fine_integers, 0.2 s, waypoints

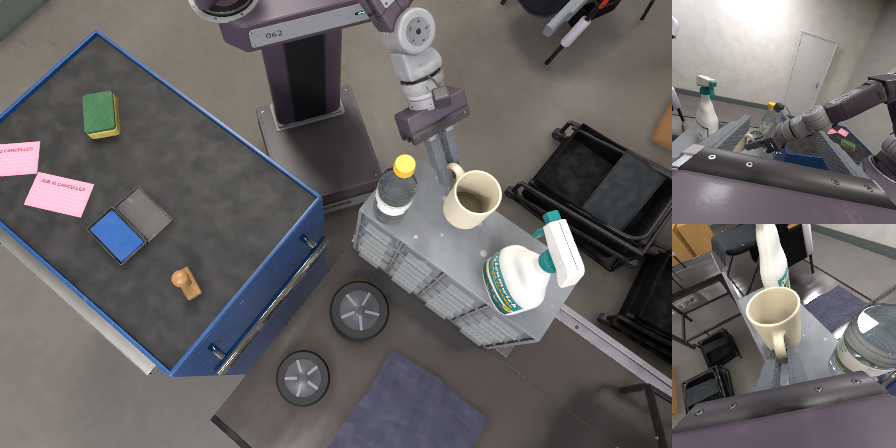R 562 106 1124, 69 17 -70, 25 -97 1, 14. L 402 226 1338, 45 -87 -21, -88 -47 2, 110. Camera 820 -190 1917, -28 9 -96, 29 96 1
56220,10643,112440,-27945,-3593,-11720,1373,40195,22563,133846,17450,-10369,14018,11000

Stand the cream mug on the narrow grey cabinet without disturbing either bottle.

57062,11166,111472,-28231,-2234,-12090,2,40134,22545,133864,17440,-10390,14024,11000
